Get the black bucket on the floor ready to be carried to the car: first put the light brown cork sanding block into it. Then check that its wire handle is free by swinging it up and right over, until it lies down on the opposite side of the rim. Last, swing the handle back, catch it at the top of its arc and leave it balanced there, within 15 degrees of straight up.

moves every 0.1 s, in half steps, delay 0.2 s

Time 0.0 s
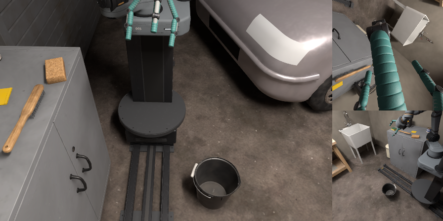C547 R491606414489565425593479469128e456550509

hold
R494502502502502496500
R482506506506508492500
R468510511508514486500
R458514515512518480496
R452516519514522476500
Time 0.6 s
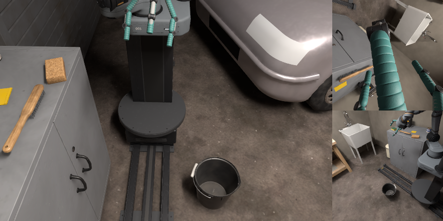C547 R488607416489568428589475463128e454550510

R450516519512524476496
R448518519512526476500
R448518519514526478500
R446518519514528478500
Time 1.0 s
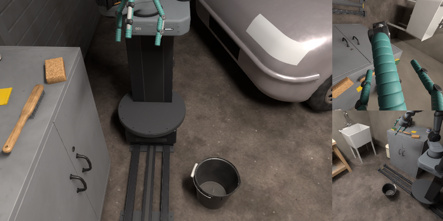C547 R477611420490577437575464445123e449550514

R446518517512528478496
R446518519510528480500
R446518519510530482500
R446518519510530482500
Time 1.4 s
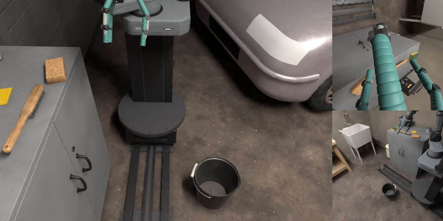C547 R465615424491584446555459427119e446550517

R446518519510530482497
R444518521510532482500
R444516519508532484500
R444518519508532484500
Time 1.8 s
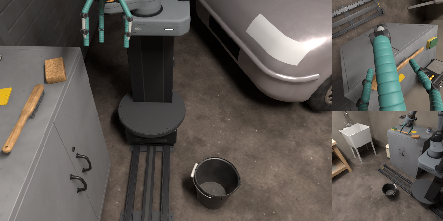C547 R452619429492589455530459414116e444550519

R444518519508532486496
R442518519506534486500
R444518519506534486500
R442518521504534486500
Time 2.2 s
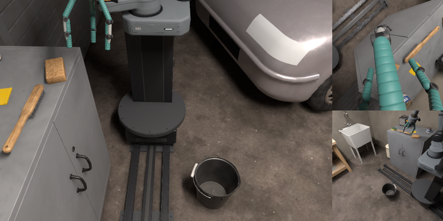C547 R440623433493592462503462408112e442550520

R442518519504534488497
R442518519504534488500
R442518519502534488500
R442518519500534488500
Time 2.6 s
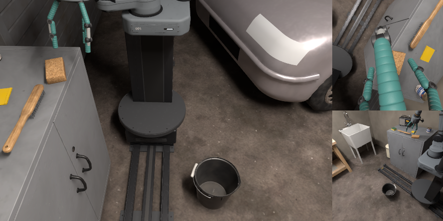C547 R427627437493594467475466409109e439550520

R442518521500534488496
R442518519500534490500
R444516517500534490500
R452514515500530492500
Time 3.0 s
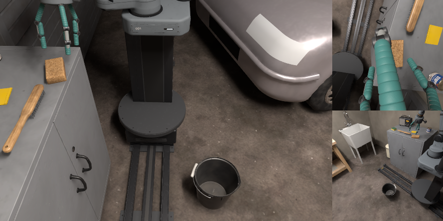C547 R414631442494595469449470419105e435551520

R464510513498522494500
R478506508498514496500
hold
hold
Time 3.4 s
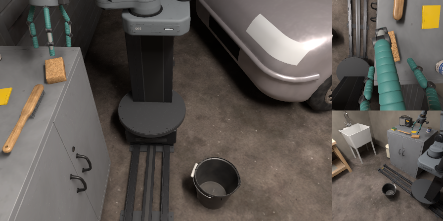C547 R406634445494595469434473430105e433551520

hold
R500504500
R500516494
R500530486e488508486
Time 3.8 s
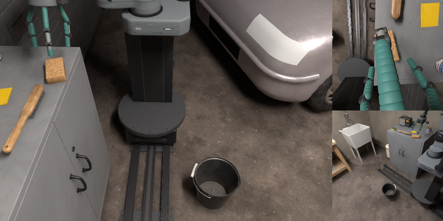C547 R405634445494595469434473430105e433552520

R500548478500498500500
R496558478
R496556478
R498548482
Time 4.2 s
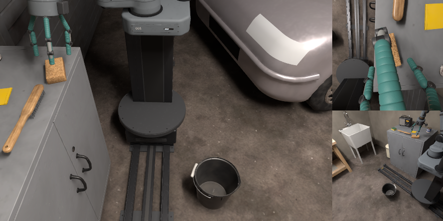C547 R405644441494595470434473430105e430554514

R498536490
R498524494
R500514496
hold
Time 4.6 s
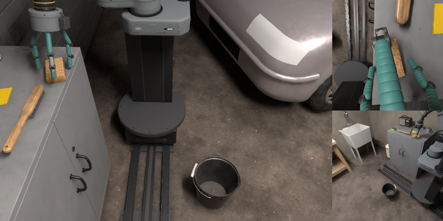C547 R404652438494595469434473430105e428556509

hold
R500498500500500502460
R500500500500500500460
R500500500500500500460
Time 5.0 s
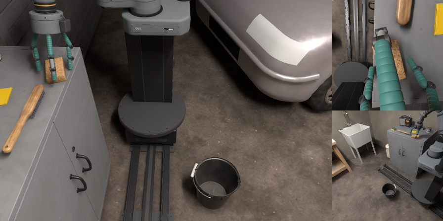C547 R405653437493595469434473430104e428556509

R498500500500500500460
R500500500500500500460
R500500500500500500460
R500500500500500500490
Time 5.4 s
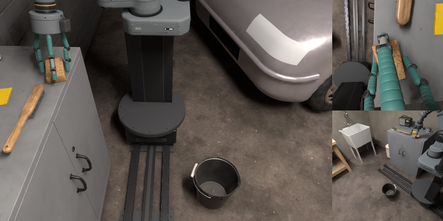C547 R404653437494595469434473430076e428556509

R500500500500500500490
R500500500500500500490
hold
hold
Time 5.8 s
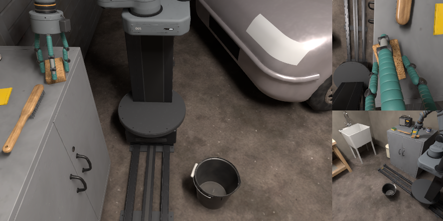C547 R404653437494595469434473430075e428556509

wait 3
R500478502
R502454506
R510430508
R524420506
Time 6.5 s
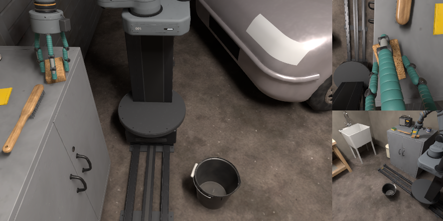C547 R405649438494595469434473430075e429555511

R554438497500504498500
R584468485500506496500
R602486482502506494500
R604492482500506494500
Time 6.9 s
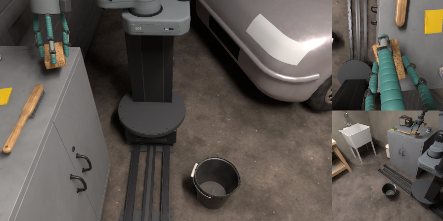C547 R413635438494595468433472431075e435552516

R602496486500506494500
R604496492500506492500
R606498496500506492500
R604498500500506494500
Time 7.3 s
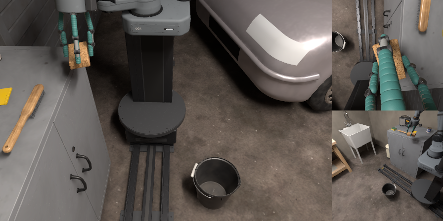C547 R436633434496595469428475435075e441551515

R604498504502506494500
R604500506502506492500
R604502510502506492500
R604502516502506492500
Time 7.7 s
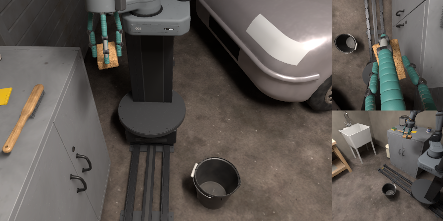C547 R459633434499595469424479439075e447550512

R604502520502506492500
R602502524502506492500
R602504528504506490500
R600504530504506490500
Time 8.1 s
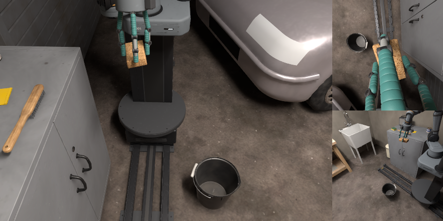C547 R483634438502595470420484443075e453550509

R599506534504506492500
R599506538504506492500
R597506542504504492500
R595508544504504490500
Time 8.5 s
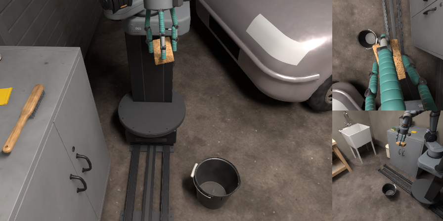C547 R505635445507596472416490446075e460550504

R591508547504506490500
R591508551504506492500
R589508553504504492500e546512493
R589510553506504490500e546516497
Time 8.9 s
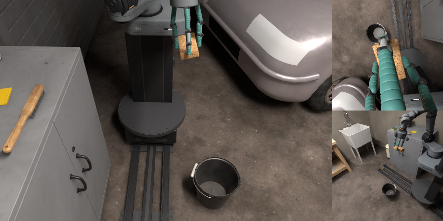C547 R526636454511596474413497450075e469550501

R585510557506504490500
R585510559506504490500
R585512561506506490500
R583512563506506490500
